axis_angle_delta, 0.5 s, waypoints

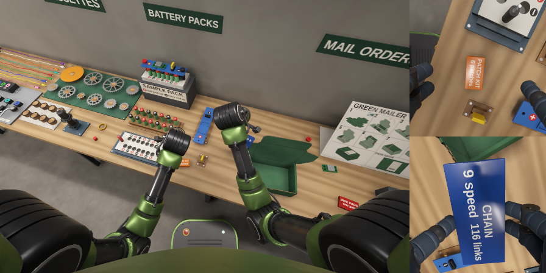R 480 -141 220, 0 -14 -99, -82 56 -7, 50, tips 0 -31 145, 12 36 146, -12 36 147. L 445 133 141, 0 19 -98, 100 0 0, 99, tips 0 59 146, 12 -57 147, -12 -57 147. Base. Head 0 60. Camera 100 1 878, 50 0 -87, 0 -100 0

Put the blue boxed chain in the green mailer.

right position: -11.7 -9.1 -5.4; rotation: 0.45 -0.42 -0.79 11.9; gripper: 3.5; thumb: 0.0 1.0 -0.2; index: 0.0 -0.9 -0.1; middle: 0.0 -1.0 -0.1
left position: -0.1 -0.1 0.0; gripper: 9.9; thumb: 0.0 -0.1 0.0; index: 0.0 0.0 0.0; middle: 0.0 0.0 0.0
base: 0.0 0.0 0.0
